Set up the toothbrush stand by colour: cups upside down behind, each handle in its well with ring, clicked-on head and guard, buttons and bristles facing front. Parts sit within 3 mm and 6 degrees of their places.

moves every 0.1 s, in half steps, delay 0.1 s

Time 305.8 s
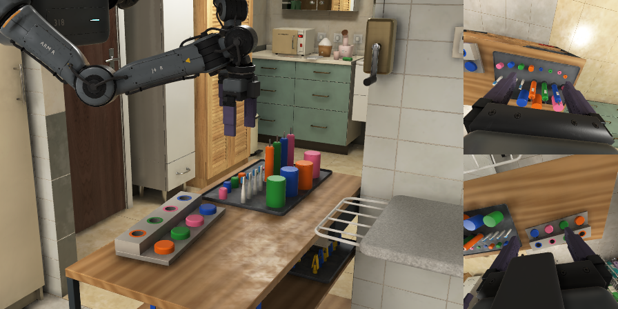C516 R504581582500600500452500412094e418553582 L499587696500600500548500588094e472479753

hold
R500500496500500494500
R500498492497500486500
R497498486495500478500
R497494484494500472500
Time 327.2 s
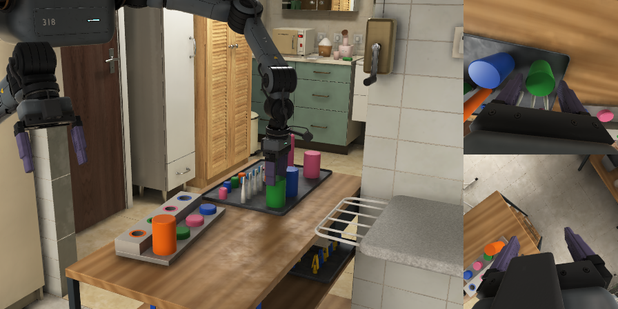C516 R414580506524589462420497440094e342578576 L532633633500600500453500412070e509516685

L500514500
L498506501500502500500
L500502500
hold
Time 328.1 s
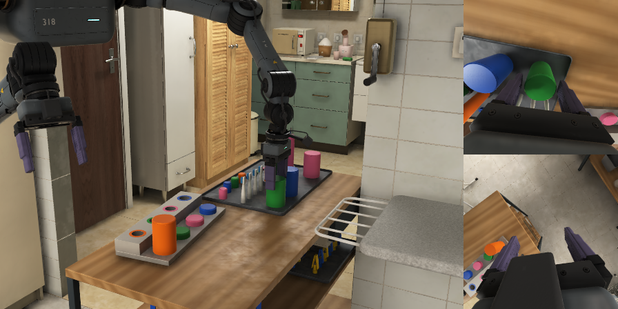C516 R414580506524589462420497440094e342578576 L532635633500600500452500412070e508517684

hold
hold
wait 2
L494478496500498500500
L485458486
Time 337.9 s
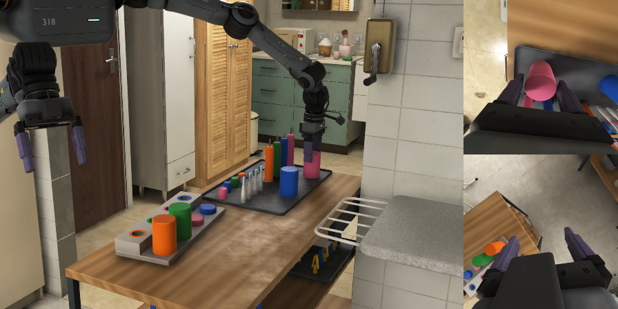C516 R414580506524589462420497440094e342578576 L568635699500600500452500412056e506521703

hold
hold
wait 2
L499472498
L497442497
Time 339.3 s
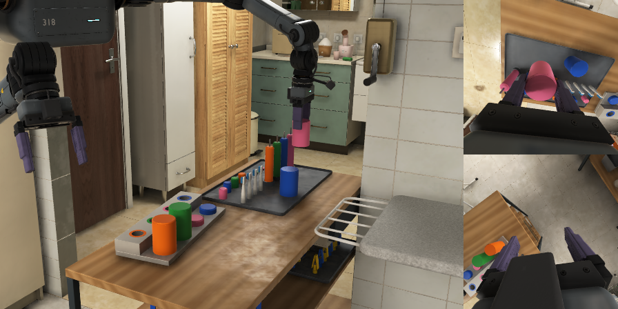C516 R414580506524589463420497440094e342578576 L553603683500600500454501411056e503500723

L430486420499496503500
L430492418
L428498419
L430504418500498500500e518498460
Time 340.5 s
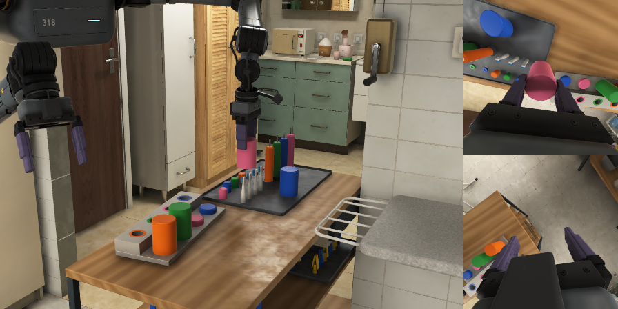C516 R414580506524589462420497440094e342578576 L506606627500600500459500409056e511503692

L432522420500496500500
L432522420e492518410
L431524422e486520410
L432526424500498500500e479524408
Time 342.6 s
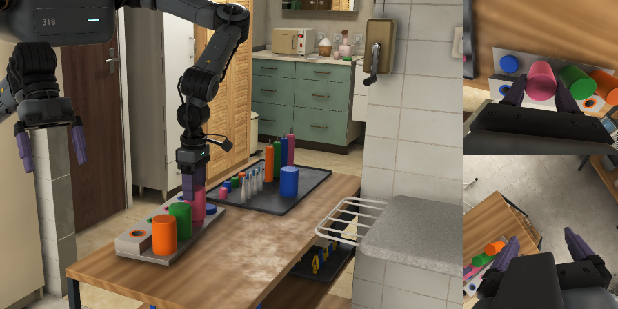C516 R414580506524589462420497440094e342578576 L474629591500600500463500407056e498521650

L500520500
L500516500
L500510500
hold
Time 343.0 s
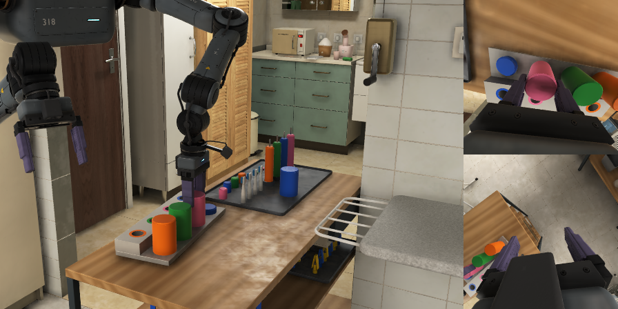C516 R414580506524589462420497440094e342578576 L474632591500600500463500407056e497523649

L500500500
hold
L500500500500500500513
hold
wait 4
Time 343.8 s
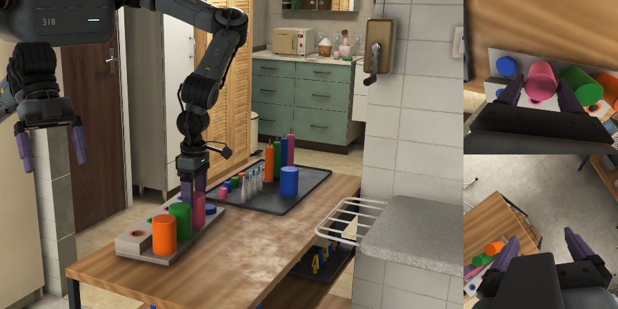C516 R414580506524589462420497440094e342578576 L474632591500600500463500407069e497523649

L500496500
L500472500
L505442502500502500500e517462507
L515418512
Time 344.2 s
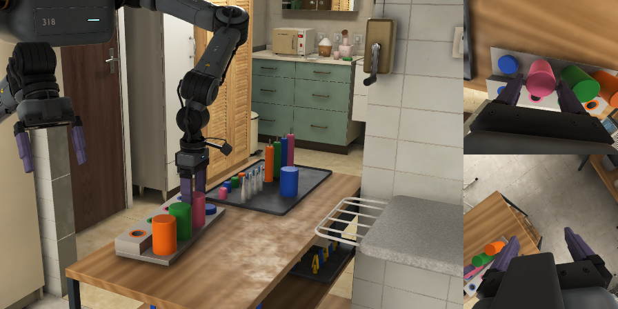C516 R414580506524589462420497440094e342578576 L475626591500600500462500407069e499519650

L525408525502504499500
L546422541502504499500
L564446556500504500500
L574478570
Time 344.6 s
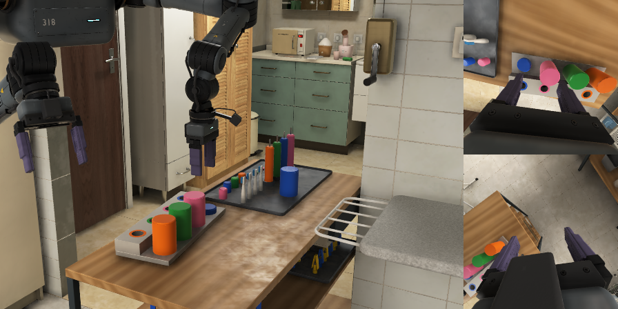C516 R414580506524589462420497440094e342578576 L484609600500600500460500408069e506509662

L578502575501504502500
L578518575e515488575
L580522574500504500500
L582522573
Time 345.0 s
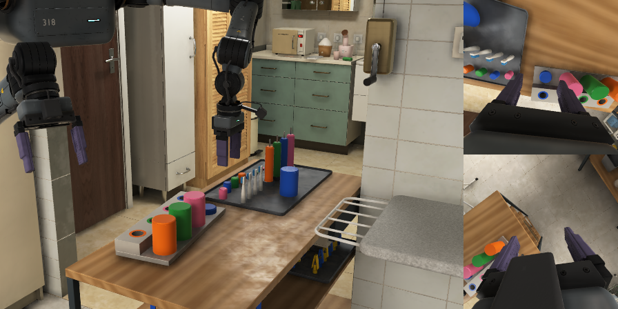C516 R414580506524589463420497440094e342578576 L502612616500600500457500410069e510506680

L580524574500504500500
L580524574
L580522572500502500500
L580522574499504498500
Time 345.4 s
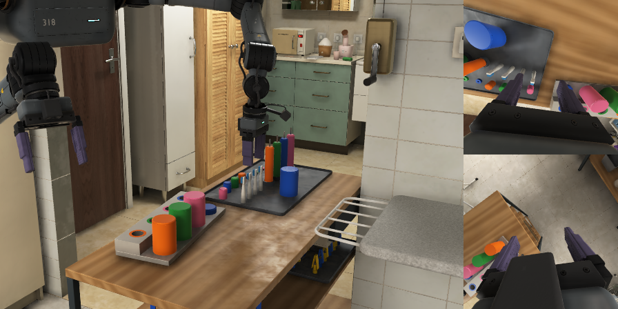C516 R414580506524589463420497440094e342578576 L517616631499600500456500410069e510507690

L580524572499504498500
L580526572e498500524
L576524569500504500500
L564522556
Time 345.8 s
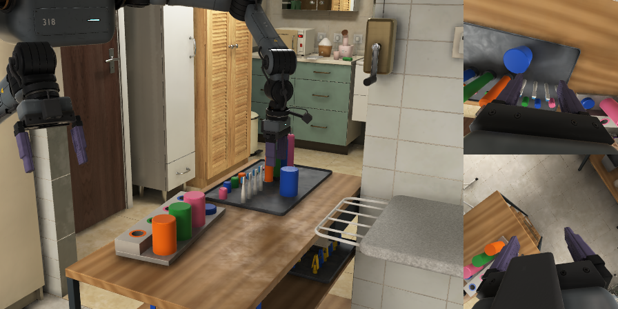C516 R414580506524589462420497440094e342578576 L537622648500600500453500412069e509507700

L544522542
L527520524
L515514514
L506508504
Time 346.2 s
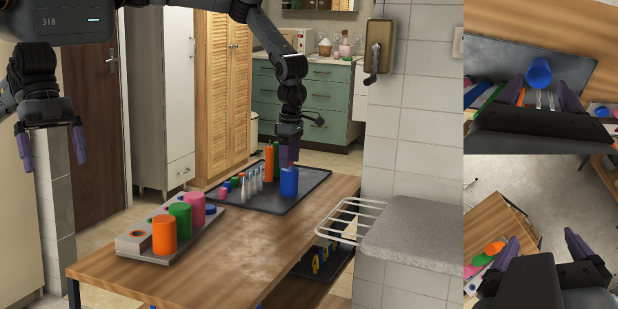C516 R414580506524589462420497440094e342578576 L544626655500600500452500412069e509509700

hold
L500500500
hold
L500502500
L500516500
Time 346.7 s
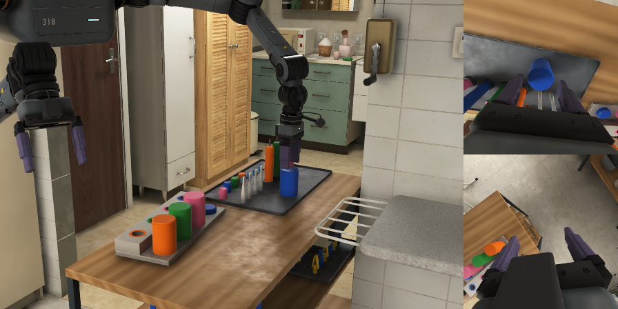C516 R414580506524589462420497440094e342578576 L544627655500600500452500412069e509509700

L500530500
L498534501
L500530500
L500520500
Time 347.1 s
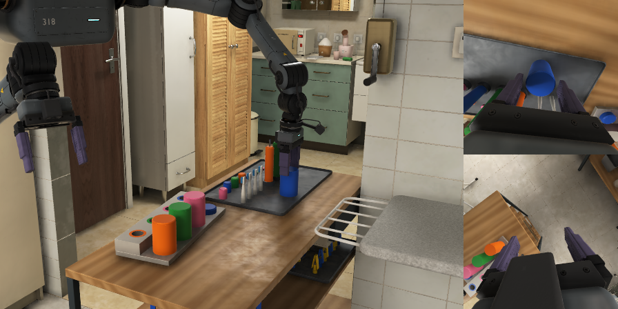C516 R414580506524589462420497440094e342578576 L544634655500600500452500412069e509513697

L500512500
L502506499
hold
hold
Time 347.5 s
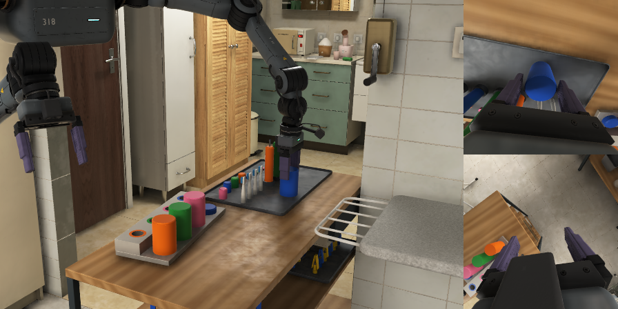C516 R414580506524589462420497440094e342578576 L544635655500600500452500412069e508514696

L498500501
L498500501500502500484
hold
hold
hold
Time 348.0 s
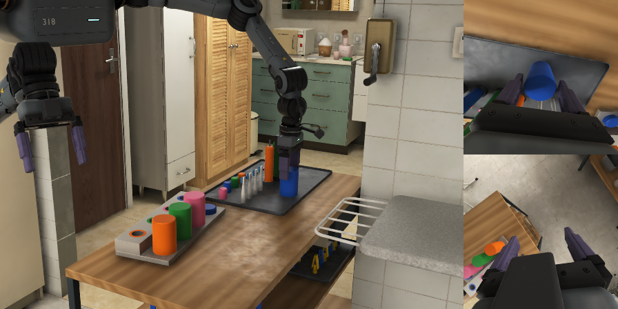C516 R414580506524589462420497440094e342578576 L544635655500600500452500412066e508514697

hold
hold
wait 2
L496478495500498500500
L489456487
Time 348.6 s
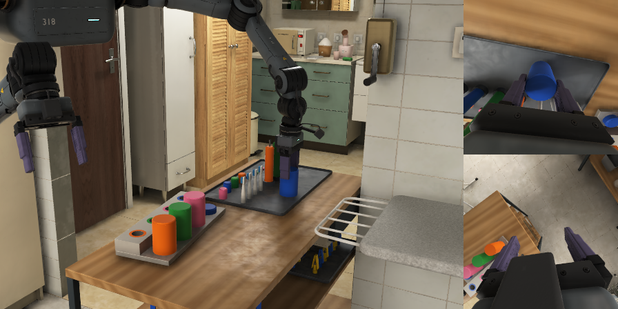C516 R414580506524589462420497440094e342578576 L544635655500600500452500412056e508514697

L472456461500496500500
L447472438
L436482425500496500500e506492468
L436484425
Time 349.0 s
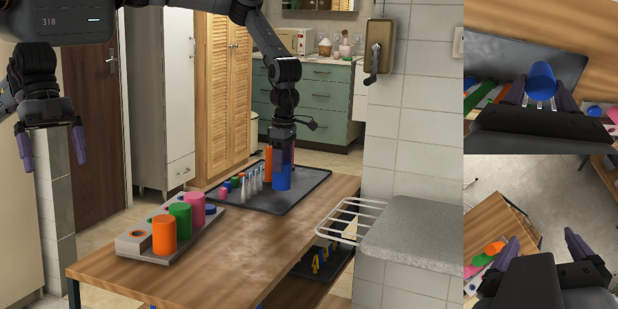C516 R414580506524589462420497440094e342578576 L534626643500600500454500411056e509510696

L438484424500496500500
L436488425
L434490423501496502500
L432490426
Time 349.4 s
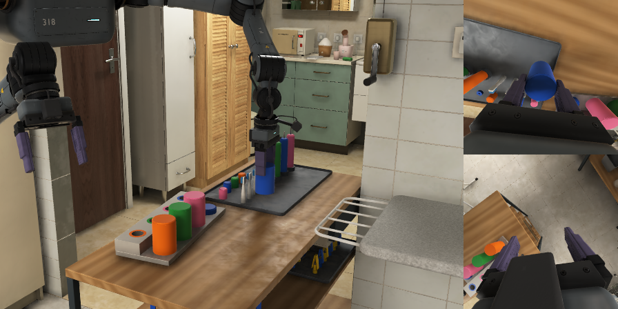C516 R414580506524589462420497440094e342578576 L520623626500600500457500410056e510511686

L433488428500496500500
L432488430
L427488436500496500500e493502441
L421490442
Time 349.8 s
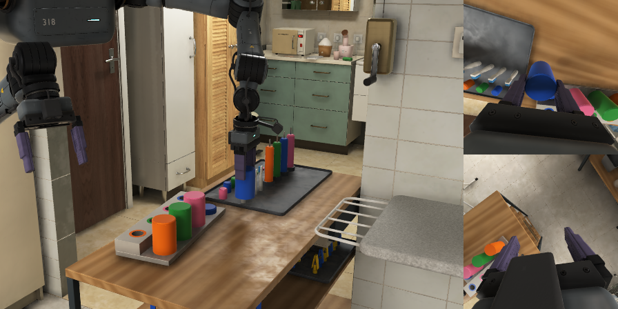C516 R414580506524589462420497440094e342578576 L504621611500600500459500409056e508512673

L415492468500496500500
L412496496
L429502516500498500500
L451508523500498500500
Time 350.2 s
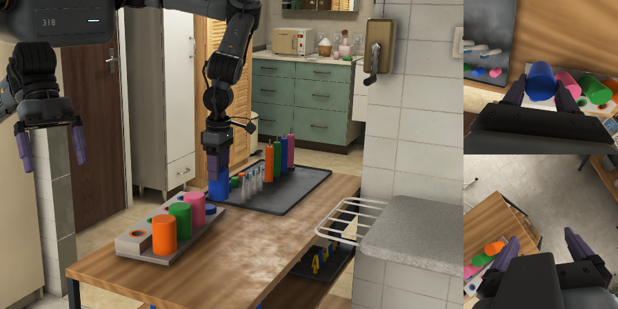C516 R414580506524589462420497440094e342578576 L487620608500600500461500408056e507514669

L470514519
L484514510
L495508504
hold
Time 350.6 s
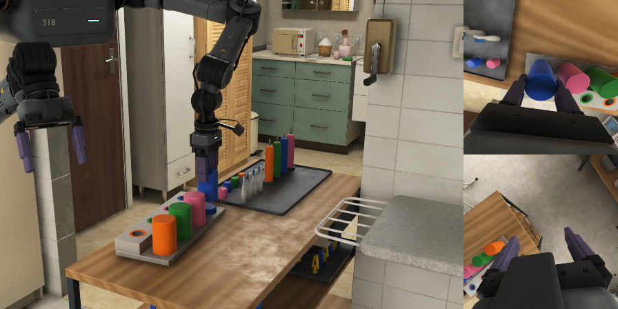C516 R414580506524589462420497440094e342578576 L482623611500600500462500407056e507516670

hold
hold
L502510499
L502520499
L500524500
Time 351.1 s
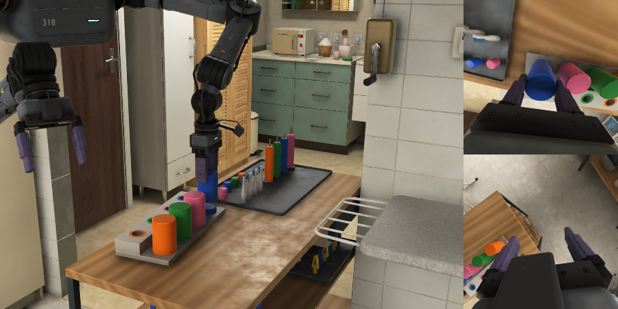C516 R414580506524589462420497440094e342578576 L483624611500600500462500407056e507518669

L499522498
L499522498
L500522500
L500520500
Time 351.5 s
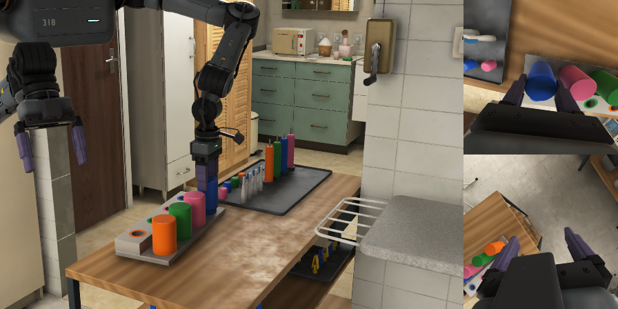C516 R414580506524589462420497440094e342578576 L482629611500600500462500408056e506521668

L502516499
L500510500
hold
hold
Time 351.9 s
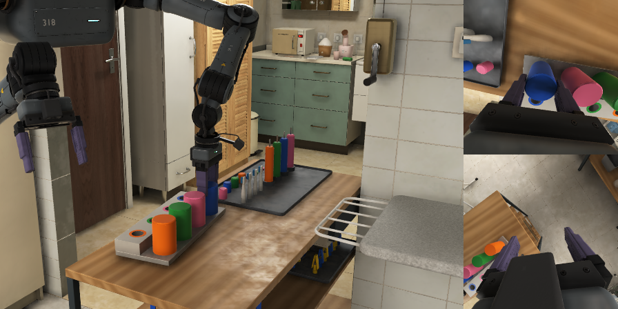C516 R414580506524589462420497440094e342578576 L482632611500600500462500408056e505522668

L500500500500498500510
L500500500500498500509
L500500500500500500500
hold
hold
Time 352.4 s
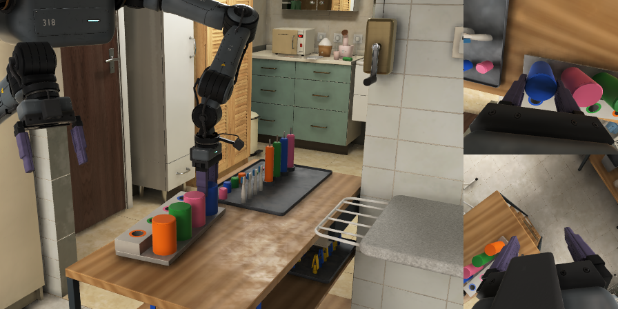C516 R414580506524589462420497440094e342578576 L482632611500600500463500407059e505522668

hold
L500496500
L500472500500502500500e507478502
L503444501
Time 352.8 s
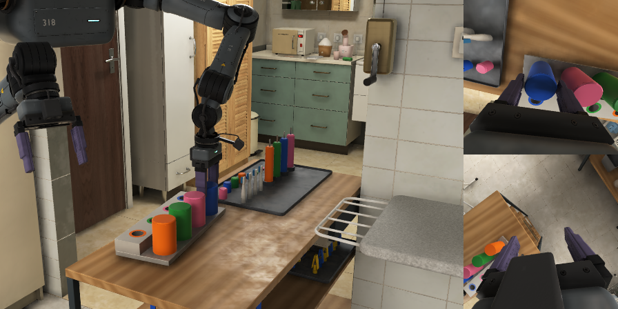C516 R414580506524589462420497440094e342578576 L482631611500600500462500407065e506520668

L507418508500502500500
L513408519500504500500
L531426542
L550454567503504501500
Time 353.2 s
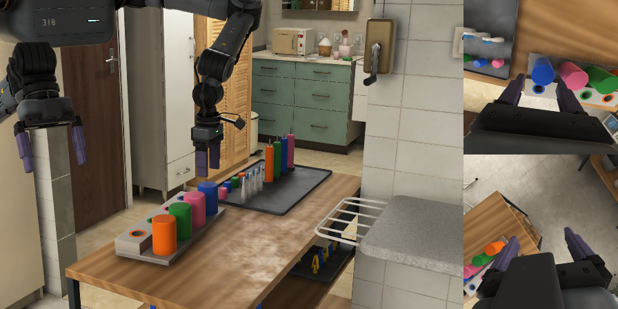C516 R414580506524589463420497440094e342578576 L484616613500600499460500408065e508512673

L561476585503504501500
L564490588500504500500e501474597
L562494589
L563494586500504500500
